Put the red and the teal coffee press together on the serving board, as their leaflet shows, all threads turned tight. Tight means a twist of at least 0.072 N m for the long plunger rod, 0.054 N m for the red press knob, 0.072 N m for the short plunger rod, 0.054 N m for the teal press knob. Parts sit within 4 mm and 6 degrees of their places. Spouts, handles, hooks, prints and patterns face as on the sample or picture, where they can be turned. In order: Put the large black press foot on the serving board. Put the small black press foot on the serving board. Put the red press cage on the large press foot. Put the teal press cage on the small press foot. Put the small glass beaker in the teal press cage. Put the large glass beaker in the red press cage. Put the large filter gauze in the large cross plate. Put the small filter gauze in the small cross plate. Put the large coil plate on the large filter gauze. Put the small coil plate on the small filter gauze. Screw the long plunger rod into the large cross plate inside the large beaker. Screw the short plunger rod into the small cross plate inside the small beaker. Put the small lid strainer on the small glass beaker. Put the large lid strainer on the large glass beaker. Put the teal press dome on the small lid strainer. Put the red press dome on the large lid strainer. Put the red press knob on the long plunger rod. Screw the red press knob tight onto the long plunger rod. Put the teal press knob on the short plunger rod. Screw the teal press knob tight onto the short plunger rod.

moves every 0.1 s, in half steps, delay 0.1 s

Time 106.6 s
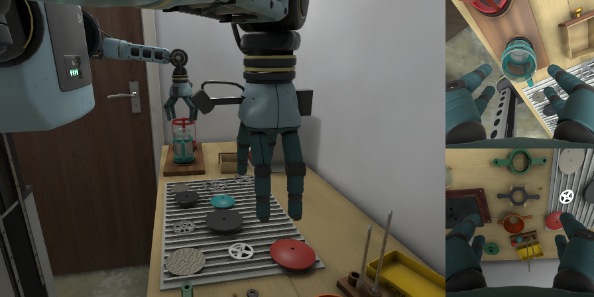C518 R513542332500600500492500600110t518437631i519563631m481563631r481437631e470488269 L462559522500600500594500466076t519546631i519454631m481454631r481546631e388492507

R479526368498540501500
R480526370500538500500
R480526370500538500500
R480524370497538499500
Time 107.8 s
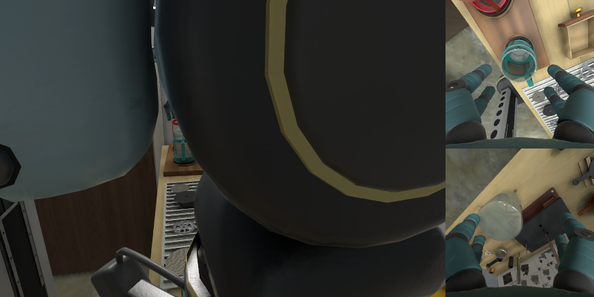C518 R504556265500600500552500585110t518437631i519563631m481563631r481437631e428490258 L462559522500600500594500466076t519546631i519454631m481454631r481546631e388492507

R493510449
R496504475
hold
R497500499497500499500
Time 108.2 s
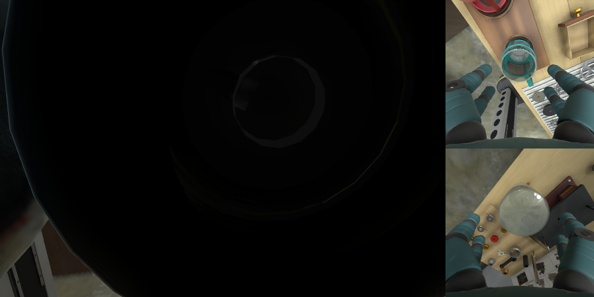C518 R502558254500600501558499581110t518437631i519563631m481563631r481437631e427491258 L462559522500600500594500466076t519546631i519454631m481454631r481546631e388492507

hold
hold
hold
hold
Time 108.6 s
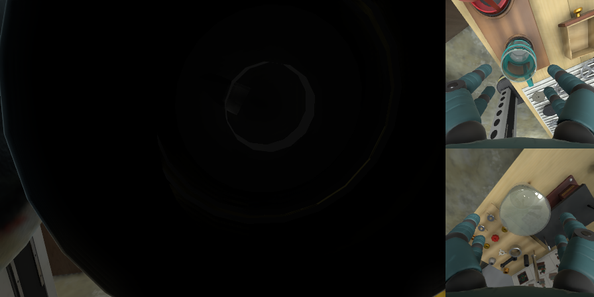C518 R502558254500600500558500581110t518437631i519563631m481563631r481437631e427491258 L462559522500600500594500466076t519546631i519454631m481454631r481546631e388492507

hold
R499498503 L498500501
hold
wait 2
R499510507
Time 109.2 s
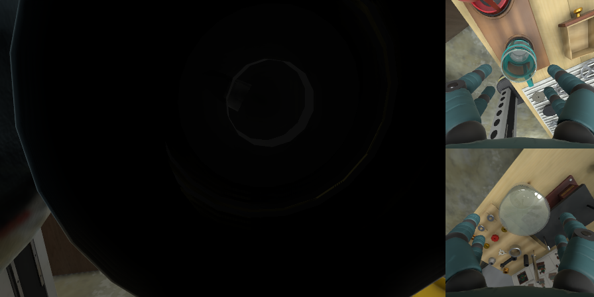C518 R502558255500600500558500581110t518437631i519563631m481563631r481437631e427491258 L462559522500600500594500466076t519546631i519454631m481454631r481546631e388492507

R499518514
R499524514
R498524510
R498526505
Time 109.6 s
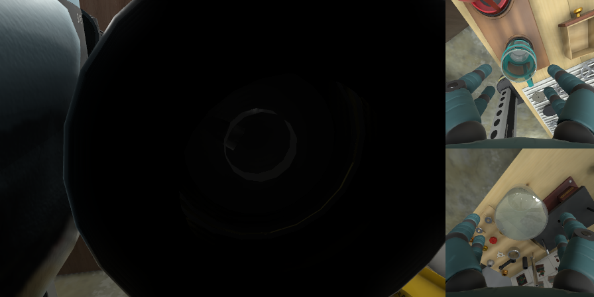C518 R502561257500600500558500581110t518437631i519563631m481563631r481437631e427491258 L462559522500600500594500466076t519546631i519454631m481454631r481546631e388492507

R498528501
R498530501
R498530501
R498530501
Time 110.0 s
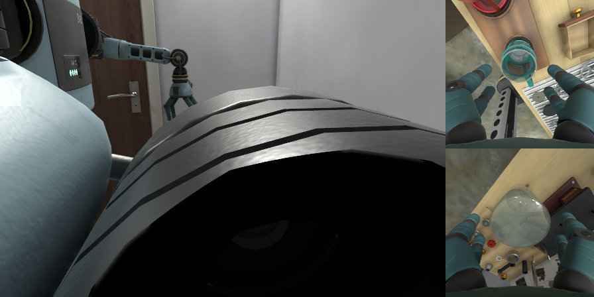C518 R502566257500600500558500581110t518437631i519563631m481563631r481437631e429491258 L462559522500600500594500466076t519546631i519454631m481454631r481546631e388492507

R497528499
R497518499
hold
hold
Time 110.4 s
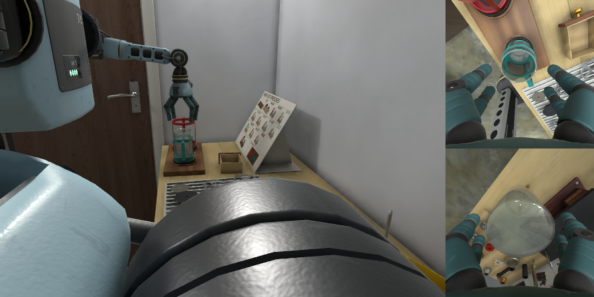C518 R502571257500600500558500581110t518437631i519563631m481563631r481437631e430491258 L462559522500600500594500466076t519546631i519454631m481454631r481546631e388492507

hold
Rt500506500i500495500m500495500r500505500
hold
Rt500505500m500495500r500505500
Rt500505500i500496500m500495500r500504500
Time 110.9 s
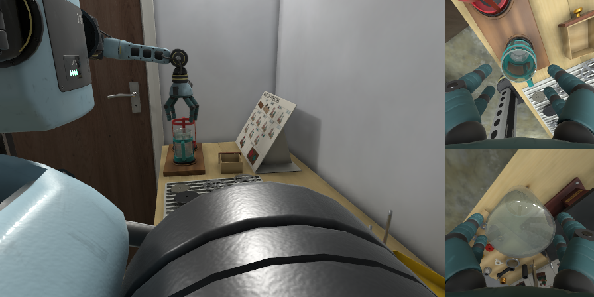C518 R502571257500600500558500581099t518443631i519559631m481558631r481442631e430491258 L462559522500600500594500466076t519546631i519454631m481454631r481546631e388492507

Rt500506500i500496500m500495500r500504500
Rt500505500i500496500m500496500r500504500
Rt500505500i500496500m500496500r500504500
Rt500506500i500496500m500496500r500504500
Rt500501500i500496500m500496500r500504500
Ri500496500m500501500r500504500
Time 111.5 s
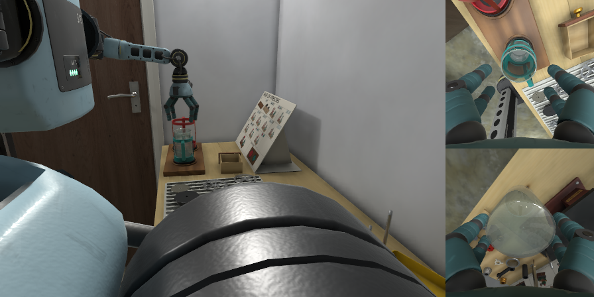C518 R502571257500600500558500581086t518450631i519552631m481552631r481449631e430491258 L462559522500600500594500466076t519546631i519454631m481454631r481546631e388492507

Ri500501500r500504500
Rt500507501i500494501m500492501r500506501
Rt500516500i500479500m500477500r500520500
Rt500524499i500464498m500464498r500533498
Rt500525498i500462496m500461496r500536496
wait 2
R500466500 L507488471491496496500t500512500i500489500m500489500r500512500
R500432500501500502500 L516478441482490492500t500516500i500483500m500484500r500517500
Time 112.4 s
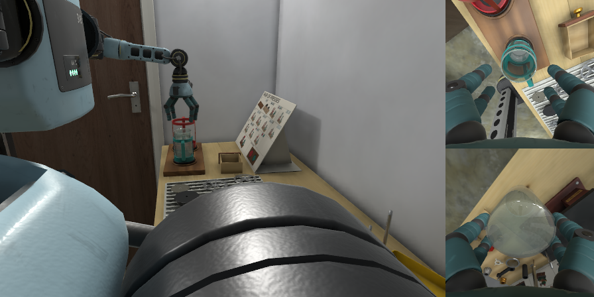C518 R502571257500600500558500581081t519453631i519550631m481551631r481452632e430491258 L462559522500600500594500466077t519546631i519454631m481453631r481546631e388492507

R499396503504502503500e480502501 L526466413467482486500t500514500
R497380511510502506500e491506500 L528460401457478484500
R498378535518506508500 L530458395449476482500
R501392565525508514500 L529458398448476483500
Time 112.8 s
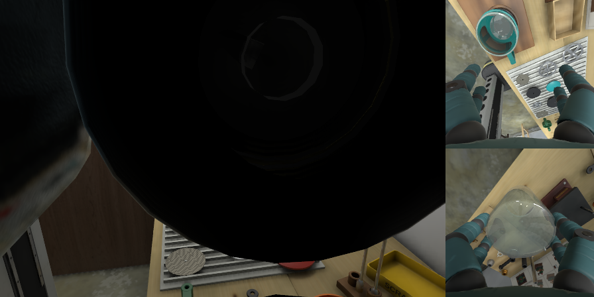C518 R502554258498600503559498581081t519453631i519550631m481551631r481452632e427491258 L467553507509598482596487477109t519563631i519437631m481438631r481562631e387492507

R505426597532510517500 L528462403444474485500e490512494
R504458618536510521500 L528464408443476487500e486514494
R507482630540512524500 L529464410443476487500e490516494
R504492634543512525500 L526464409441478488500
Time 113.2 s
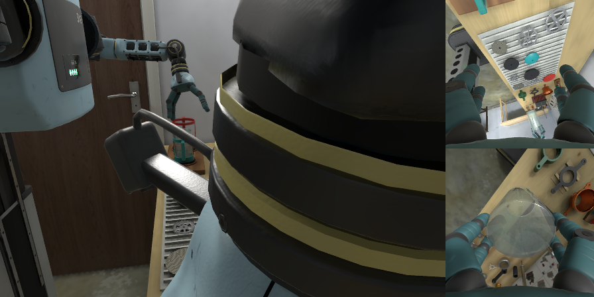C518 R503542275489597522565490576081t519453631i519550631m481551631r481452632e432491258 L473546489522586455597474497110t519563631i519437631m481438631r481563631e385494506

R505498636544512526500 L526464409441480491500
R502502635546512530500 L525464407439480492500
R505502636547514532500 L528464403440482494500
R504502634548514534500 L528464401440484494500
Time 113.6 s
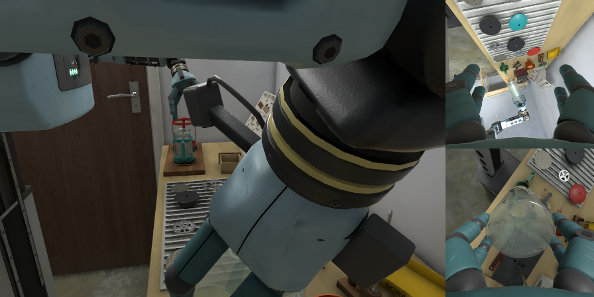C518 R504542299476586546572484567081t519453631i519550631m481551631r481452632e441490258 L478540472533565432594472518110t519563631i519437631m481438631r481563631e384496505

R504502634548514534500 L531462397441486495500e514508506
R503504632548512534500 L531460397444488496500e523508508
R503504632548510535500 L527464406453490498500
R503504632547510536500 L522470422465494498500
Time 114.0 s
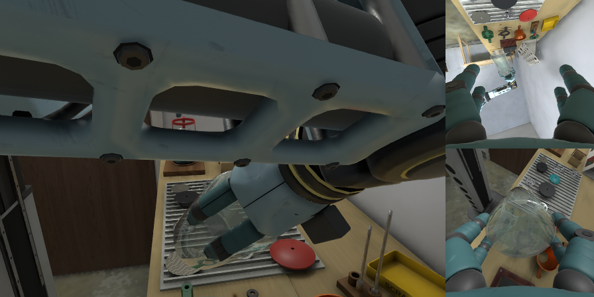C518 R505542322466564569580482557081t519453631i519550631m481551631r481452632e451490260 L484533454540539417592479534110t519563631i519437631m481438631r481563631e386497506

R504504634547510536500 L512482450479496500500
R504504634545508537500e578524540
R503504637545508537500e584530550 Le508494502
R503504637543506538500 L497498499497500499500
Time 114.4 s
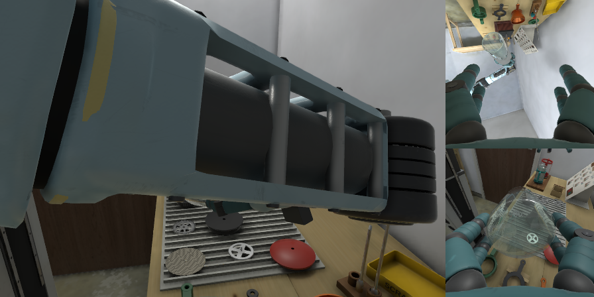C518 R506543346458535584586486549081t519453631i519550631m481551631r481452632e464494266 L486530446542529414591483539110t519563631i519437631m481438631r481563631e390496508

R501506638542504536500
R503506637540504536500
R501506638539502534500
R501504638538502532500
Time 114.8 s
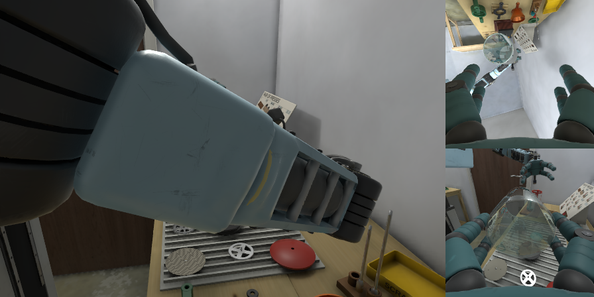C518 R507543369456505589589494545081t519453631i519550631m481551631r481452632e478501277 L486530446542528414591484539110t519563631i519437631m481438631r481563631e390496508

R500504636534502529500
R499504630529502525500
R499502612525500521500
R498500590517500516500
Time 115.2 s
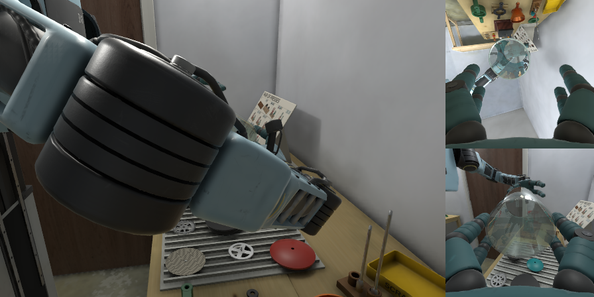C518 R507544392457481588590501544081t519453631i519550631m481551631r481452632e487513293 L486530446542528414591484539110t519563631i519437631m481438631r481563631e390496508

R498498556512500509500
hold
R498498508504502503500
hold
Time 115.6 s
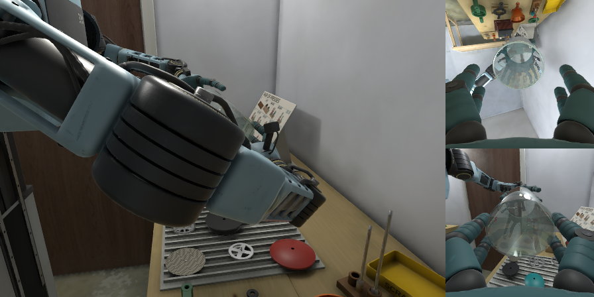C518 R507544402457473586589503545081t519453631i519550631m481551631r481452632e489519303 L486530446542528413591484539110t519563631i519437631m481438631r481563631e390496508

hold
Ri501463496m501462496r501535496
Ri501463496m501462496r501535496
R496498497i501463496m501462496r501535496
R495498496i501463496m501462496r501535496 L497498495
Ri501463496m501462496r501535496
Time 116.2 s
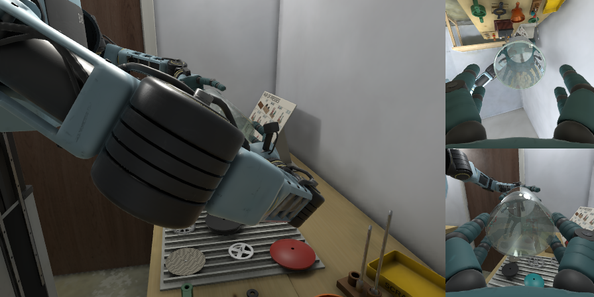C518 R507544402458473587590503544081t519453631i519550631m481551631r481452632e489519303 L486530446542528413591484539110t519563631i519437631m481438631r481563631e390496508

Ri501463496m501462496r501535496
Ri501463496m501462496r501535496
Ri501463496m501462496r501535496
R499498498503500501500i501463496m501462496r501535496
Ri501463496m501462496r501535496
Ri502463496m502462496r502535496 L500502491
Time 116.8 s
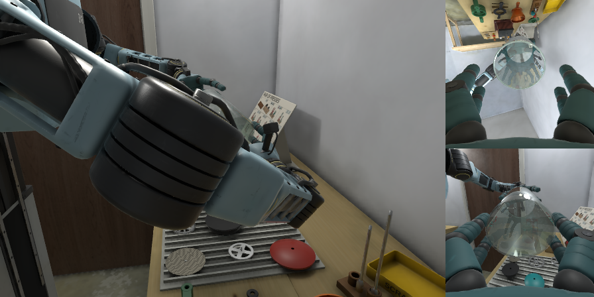C518 R507544402458473587590503544081t519453631i519550631m481551631r481452632e489519303 L486530446542528413591484539110t519563631i519437631m481438631r481563631e390496508

Ri502463496m502462496r502535496 L507510480499498498500
Ri502463496m502462496r502535496 L512516468496498497500
Ri502463496m502462496r502535496 L516516462
Ri502463496m502462496r502535496 L517514459
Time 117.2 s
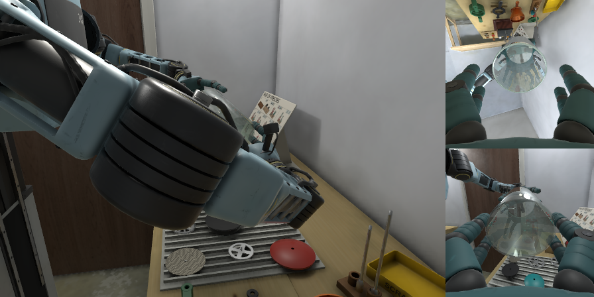C518 R507544402458472587590503544081t519453631i519550631m481551631r481452632e489519303 L488531443543526413590483539110t519563631i519437631m481438631r481563631e393495508

Ri502463496m502462496r502535496 L517512459
R496496497i502463496m502462496r502535496 L512508467
Ri502463496m502462496r502535496
Ri502463496m502462496r502535496 L500500491
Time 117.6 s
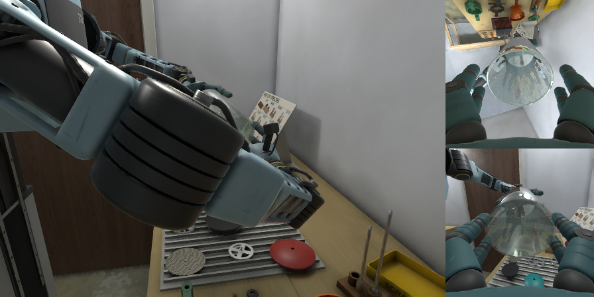C518 R507544402458472587590503544081t519453631i519550631m481551631r481452632e489519303 L491534437543526413590483540110t519563631i519437631m481438631r481563631e400494510

Ri502463496m502462496r502535496
Ri502463496m502462496r502535496
Ri502463496m502462496r502535496
Ri502463496m502462496r502535496 Lt500495500i500505500m500505500r500494500
Ri502463496m502462496r502535496
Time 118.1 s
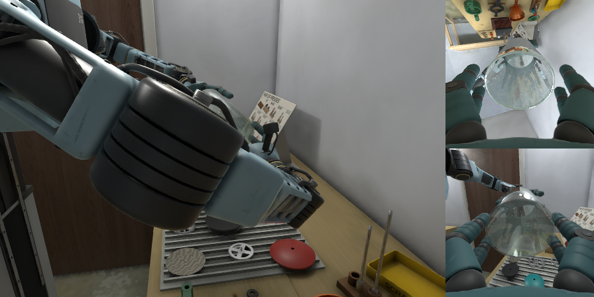C518 R507544402458472587590503544081t519453631i519550631m481551631r481452632e489519303 L491534436543526413590483540110t519563631i519437631m481438631r481563631e401493510

Ri502463496m502462496r502535496 Lt500496500i500505500m500505500r500495500
Rt499524498i502463496m502462496r502535496 Lt500496500i500505500m500505500r500495500
Ri502463496m502462496r502535496 Lt500496500i500505500m500505500r500495500
Ri502463496m502462496r502535496 Lt500496500i500504500m500505500r500495500
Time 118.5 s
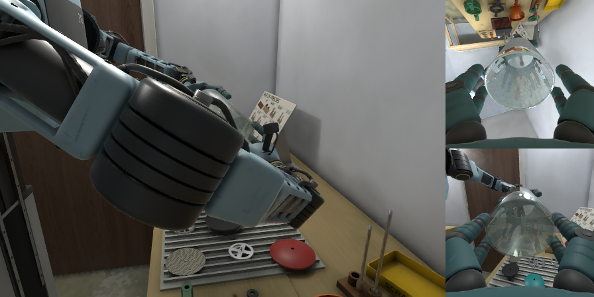C518 R507544402458472587590503544081t519453631i519550631m481551631r481452632e489519303 L491534436543526413590483540098t519557631i519443631m481444631r481556631e401493510

Ri502463496m502462496r502535496 Lt500496500i500504500m500505500r500495500
Ri502463496m502462496r502535496 Lt500496500i500504500m500505500r500495500
Ri502463496m502462496r502535496 Lt500496500i500504500m500499500r500499500
Ri502463496m502462496r502535496 Lt500496500i500504500m500499500
Ri502463496m502462496r502535496 Lt500495500i500508501m500510501r500490501
Ri502463496m502462496r502535496 Lt500484500i500526499m500528499r500471499
Ri502463496m502462496r502535496 Lt500473498i500544494m500544494r500455493
Ri502463496m502462496r502535496 Lt500469497i500548491m500548491r500452490
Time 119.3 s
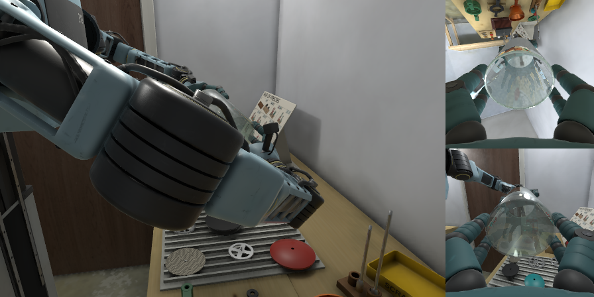C518 R507544402458472587590503544081t519453631i519550631m481551631r481452632e489519303 L491534436543526413590483540082t519549631i519450631m481450631r481550631e401493510

Ri502463496m502462496r502535496
Ri502463496m502462496r502535496 Lt499471497
Ri502463496m502462496r502535496 Lr500453491
Ri502463496m502462496r502535496
Ri502463496m502462496r502535496
Ri502463496m502462496r502535496
Ri502463496m502462496r502535496
R499498498500500500500t500512500i501481500m501481500r501518500
Rt500501500i500500499m500501500r500501500
Rt500498500i500502500m500502500r500498500
Rt500496500i500504500m500504500r500496500
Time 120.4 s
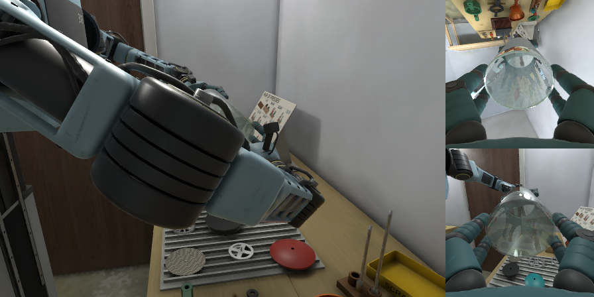C518 R507544402458473587589503545084t519452631i519552631m481553631r481451631e489519303 L491534436543526413590483540081t519548631i519451631m481450631r481549631e401493510

Rt500488500i500510500m500509500r500490500
R496500497t500486500i500512500m500514500r500485499
R496500497t500490500i500507500m500509500r500489499
Rt500497500m500501500r500496500 L497496499499500498500
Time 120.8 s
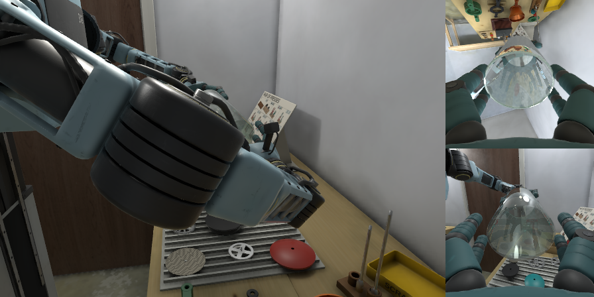C518 R507544402458472587590503544108t519438631i519562631m481564631r481438631e489519303 L491534436543526414590483540081t519547631i519451631m481450631r481548631e401493510

hold
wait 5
R502502490 L491494512
R509506475 L478486535
R517510459 L474484544
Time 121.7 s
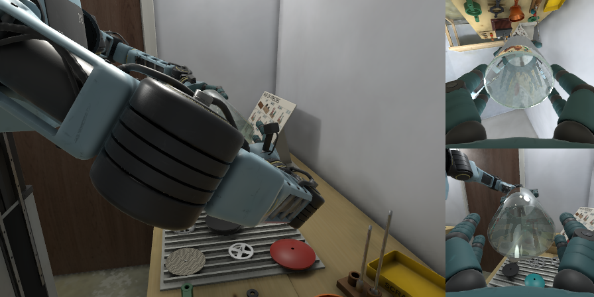C518 R507544401458472587590503544110t519437631i519563631m481563631r481437631e489519303 L491534437543526414590483540081t519547631i519451631m481450631r481548631e400494510

R521512450 L480488531
R518510457 L491492512
R510506472
hold
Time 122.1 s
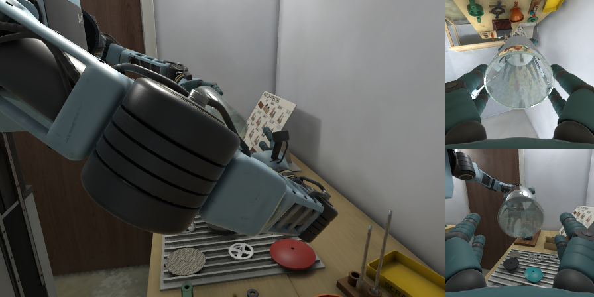C518 R511546394458473587590503544110t519437631i519563631m481563631r481437631e488519301 L488532443543526414590483540081t519547631i519451631m481450631r481548631e393495509

hold
hold
R497498499
L496496497497500499500
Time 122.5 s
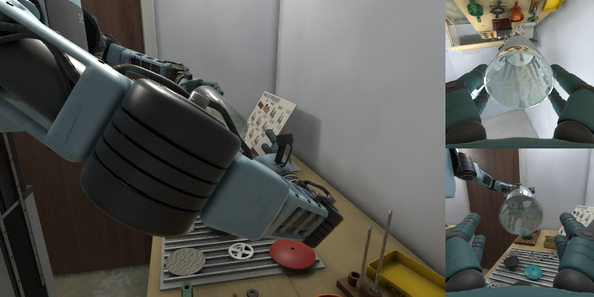C518 R511546393458472587590503544110t519437631i519563631m481563631r481437631e488519301 L488532443543526414590483540081t519547631i519451631m481450631r481548631e393495509

R499494498498502488500 L494494514500500500500
R499488498491506466500 L486492546506500503500
R498480496484508445500 L477488580514498509500
R496478497481506435500 L471486606521498514500
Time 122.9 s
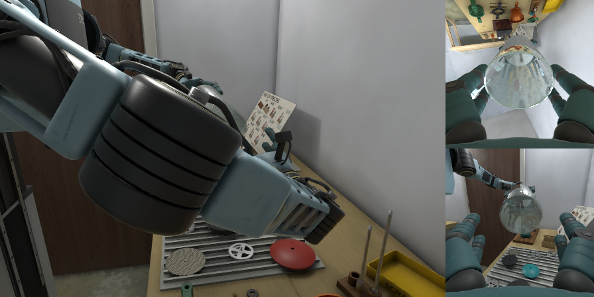C518 R512546393457477588590498543110t519437631i519563631m481563631r481437631e488518299 L487532445543528414590483539081t519547631i519451631m481450631r481548631e392495508

R498478496481504431500 L467484620527498517500
R499480498481500431500 L467484629532498521500
R499482498481496431500 L468484631536498521500
R499482498482492433500 L468482631538498525500
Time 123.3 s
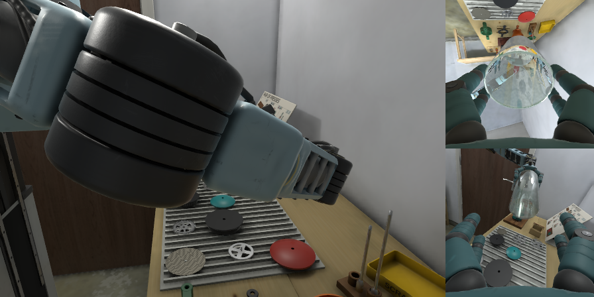C518 R511543393457505590584467542110t519437631i519563631m481563631r481437631e488508292 L482530465540545420592486538081t519547631i519451631m481450631r481548631e384494506

R499484498480488433500 L467482629540496524500
R499482498480484433500 L467482629543496525500
R497482499480480433500 L467482629543496525500e520494507
R497484499479478436500 L467482629544496526500
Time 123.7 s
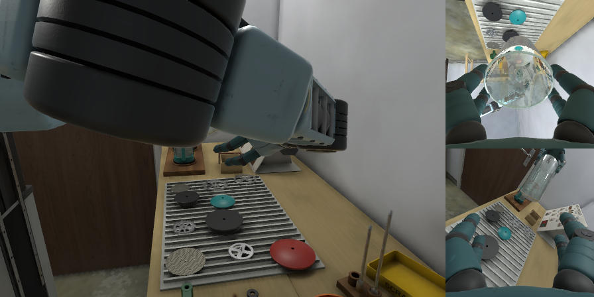C518 R512541393459532585562442552110t519437631i519563631m481563631r481437631e489499289 L477528489533568434593491536081t519547631i519451631m481450631r481548631e384491506

R497484499478474437500 L467482629545494526500
R497484499477470440500 L467482629545494526500
R497484499478468442500 L467484629545494526500
R497484499476466443500 L469484628545494524500
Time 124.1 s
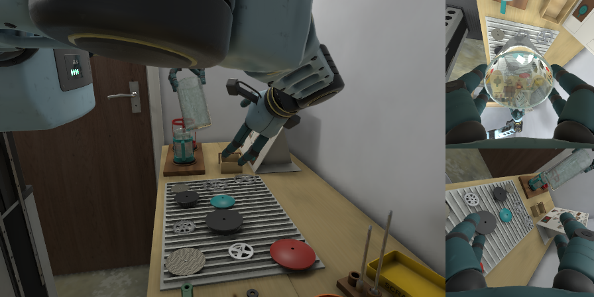C518 R512539393464558573528432568110t519437631i519563631m481563631r481437631e490489290 L471526512522587455593496537081t519547631i519451631m481450631r481548631e388490507

R497484499475462445500 L468484626542494523500
R497484499473460449500e513438541 L468482626541496521500t499471497i501547491m501548491r501454490
R496484500472458452500 L468484626537496519500i501547491m501548491r501454490
R496484500470456453500 L469486624535496518500i501547491m501548491r501454490
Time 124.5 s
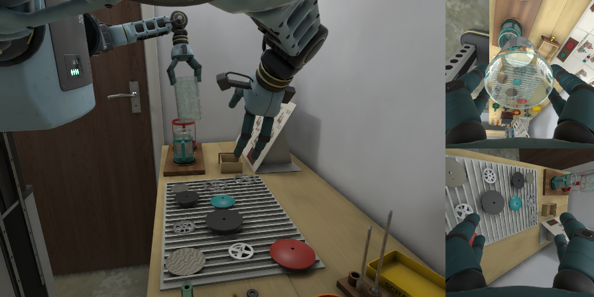C518 R512537393473578556490440579110t519437631i519563631m481563631r481437631e492479295 L465524535510597478592499539081t519547631i519451631m481450631r481548631e395488509

R496484500469454455500 L470492609530496513500i501547491m501548491r501454490
R496484500467450459500 L476502586524498510500i501547491m501548491r501454490
R496484500465450464500 L483508557515498508500i501547491m501548491r501454490
R496484502464448467500 L490506528509500504500i501547491m501547491r501454490
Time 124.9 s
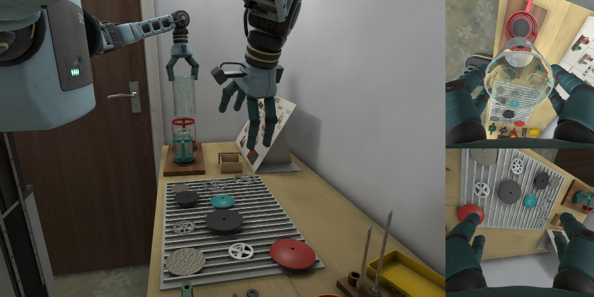C518 R511535393483593534454462580110t519437631i519563631m481563631r481437631e494470303 L460523555502600495591500541081t519547631i519451631m481450631r481548631e401487511

R496484502463448470500 Li501547491m501547491r501454490
R496482500463448472500 L497496499i501547491m501548491r501454490
R497484499468458479500 L496496497503500501500i501547491m501548491r501454490
R496490497480474488500 Li501547491m501547491r501454490
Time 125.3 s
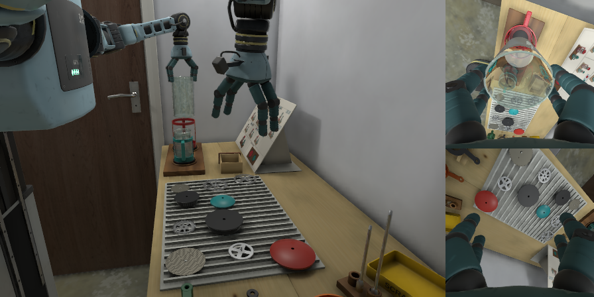C518 R512532393495599509426490566110t519437631i519563631m481563631r481437631e494463315 L459525559500600499591500541081t519547631i519451631m481450631r481548631e402487511

Li501547491m501547491r501454490
R498498496 Li501547491m501547491r501454490
Li502547491m502547491r501454490
Li502547491m502547491r502454490
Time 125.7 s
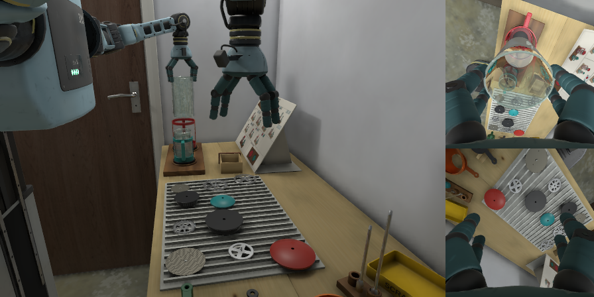C518 R511531393500600500418500557110t519437631i519563631m481563631r481437631e494461319 L459525559500600500591500541081t519547631i519451631m481450631r481548631e402487511

L497496499i502547491m502547491r502454490
L495502507i502547491m502547491r502454490
L492508518502500499500i502547491m502547491r502454490
L491512521i502547491m502547491r502454490
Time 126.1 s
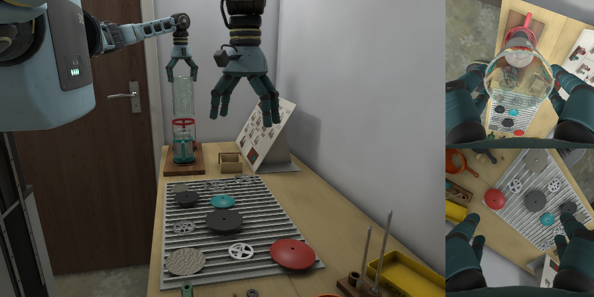C518 R511531393500600500418500558110t519437631i519563631m481563631r481437631e494461320 L459525560500600500591500541081t519547631i519451631m481450631r481548631e402487511

L491514521i502547491m502547491r502454490
L491514514i502547491m502547491r502454490
L495514507i502547491m502547491r502454490
L496516502i502547491m502547491r502454490
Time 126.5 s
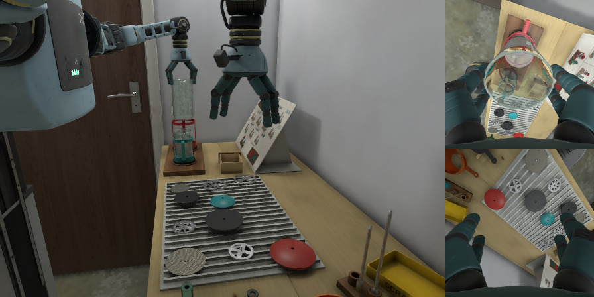C518 R511531393500600500418500558110t519437631i519563631m481563631r481437631e494461320 L458528564500600500591500541081t519547631i519451631m481450631r481548631e404487511

L497520499i502547491m502547491r502454490
L498522496i502547491m502547491r502454490
L498520496i502547491m502547491r502454490
L498514496i502547491m502547491r502454491
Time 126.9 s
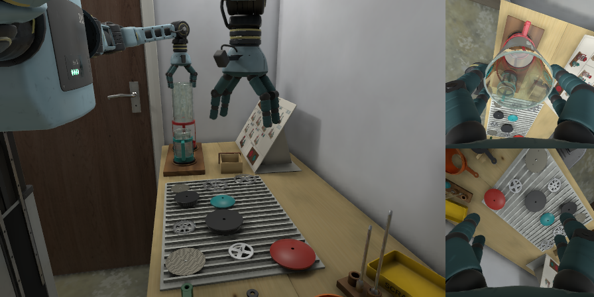C518 R511531393500600500418500558110t519437631i519563631m481563631r481437631e494461320 L458532565500600500591500541081t519547631i519451631m481450631r481548631e403488511

Li502547491m502547491r502454491
Li502547491m502547491r502454490
Li502547491m502547491r502454490
Li502547491m502547491r502454490
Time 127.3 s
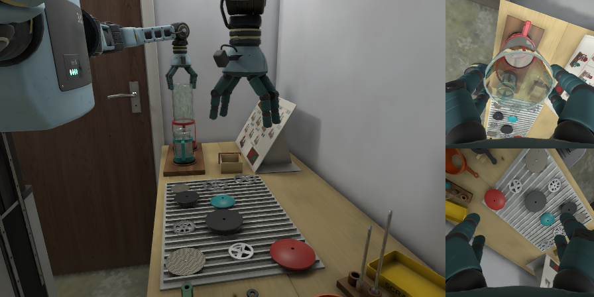C518 R511531393500600500418500558110t519437631i519563631m481563631r481437631e494461320 L458533564500600501591499541081t519547631i519451631m481450631r481548631e403488511

Li502547491m502547491r502454491
L498516496i502547491m502547491r502454491
L496536497i502547491m502547491r502454490
L496554497i502547491m502547491r502454490
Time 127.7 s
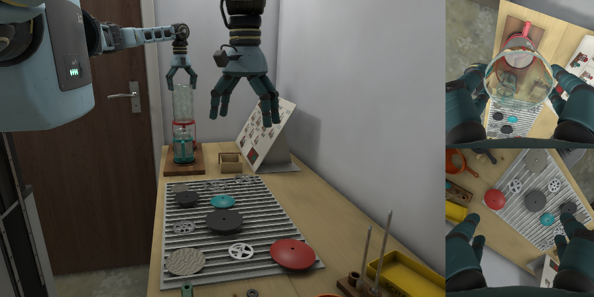C518 R511531393500600500418500558110t519437631i519563631m481563631r481437631e494461320 L458534564500600501591499541081t519547631i519451631m481450631r481548631e403488511

L497564499i502547491m502547491r502454490
L497568499i502547491m502547491r502454490
L497570499i502547491m502547491r502454490
L497570499i502547491m502547491r502454491
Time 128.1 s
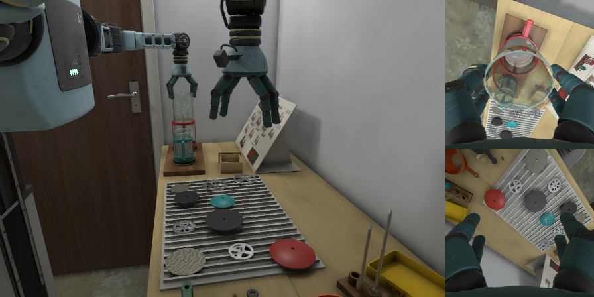C518 R511531393500600500418500558110t519437631i519563631m481563631r481437631e494461320 L458544564500600501591500541081t519547631i519451631m481450631r481548631e403488511

L496570497i502547491m502547491r502454491
L498568496i502547491m502547491r502454490
L498568496i502547491m502547491r502454490
L498560496i502547491m502547491r502454490
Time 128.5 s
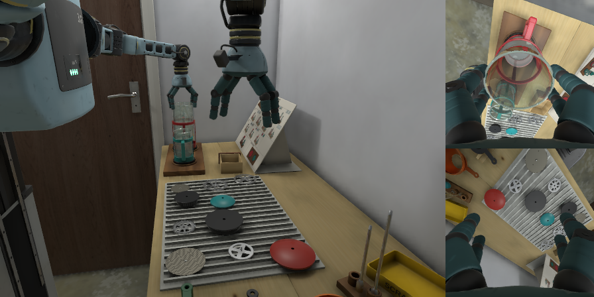C518 R511531393500600500418500558110t519437631i519563631m481563631r481437631e494461320 L458555564500600501591500541081t519547631i519451631m481450631r481548631e403489511

L498546496i502547491m502547491r502454491
L498532496i502547491m502547491r502454491
L498526496i502547491m502547491r502454491
L498522496i502547491m502547491r502454490
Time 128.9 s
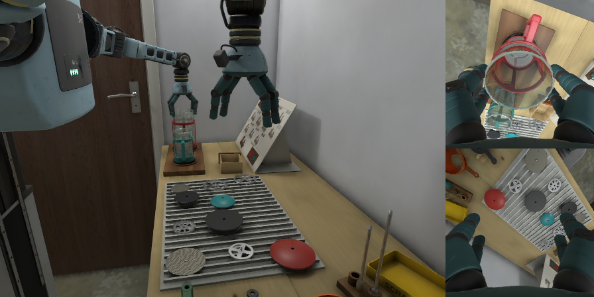C518 R511531393500600500418500558110t519437631i519563631m481563631r481437631e494461320 L458562565500600501591500541081t519547631i519451631m481450631r481548631e404490511

L498522496i502547491m502547491r502454490
L498520496i502547491m502547491r502454491
hold
L501520497
